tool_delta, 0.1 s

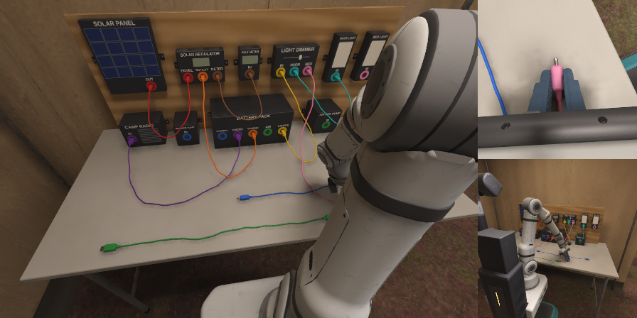R 351 534 358, 49 87 -11, -21 0 -98, 13. Base. Head -8 44. Camera 550, 0 70 72, 100 0 0

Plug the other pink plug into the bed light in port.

R499502502499500500487 B500500500
